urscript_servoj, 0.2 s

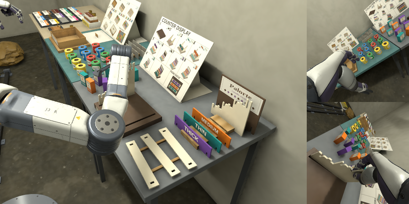R joints 54 55 -48 102 82 -58 -40, 598 -222 125, 37 -2 -93, 34 93 11, 0, tips 15 40 124, 24 54 126, 6 55 125, -10 43 56, -22 42 51. L joints 95 92 -74 114 97 -62 2, 482 395 273, 16 -7 -98, -91 37 -18, 76, tips 15 -1 125, 24 -92 125, 6 -92 125, -10 -40 66, -21 -39 59. Torso joints 651. Base. Camera -48 -876 664, 65 48 -59, 60 -80 0
servoj([0.9510, 0.9588, -0.8350, 1.7807, 1.4268, -1.0165, -0.6998]) # right
rq_move(255) # right
set_thumb([0.015, 0.040, 0.124]) # right
set_index([0.024, 0.054, 0.126]) # right
set_middle([0.006, 0.055, 0.125]) # right
set_ring([-0.010, 0.043, 0.056]) # right
set_little([-0.022, 0.042, 0.051]) # right
servoj([1.6655, 1.6027, -1.2967, 1.9959, 1.6975, -1.0831, 0.0410]) # left
rq_move(52) # left
set_thumb([0.015, -0.001, 0.125]) # left
set_index([0.024, -0.092, 0.125]) # left
set_middle([0.006, -0.092, 0.125]) # left
set_ring([-0.010, -0.040, 0.066]) # left
set_little([-0.021, -0.039, 0.059]) # left
set_torso([0.651])
set_base([0.000, 0.000, 0.0000])

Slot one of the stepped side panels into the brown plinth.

servoj([0.9441, 0.9590, -0.8372, 1.7804, 1.4235, -1.0102, -0.7075]) # right
set_thumb([0.017, 0.055, 0.119]) # right
set_index([0.022, 0.046, 0.123]) # right
set_middle([0.006, 0.049, 0.122]) # right
set_ring([-0.010, 0.042, 0.056]) # right
rq_move(53) # left
set_thumb([0.015, -0.001, 0.124]) # left
set_index([0.024, -0.093, 0.125]) # left
set_middle([0.006, -0.093, 0.125]) # left
set_base([0.000, 0.000, -0.0003])
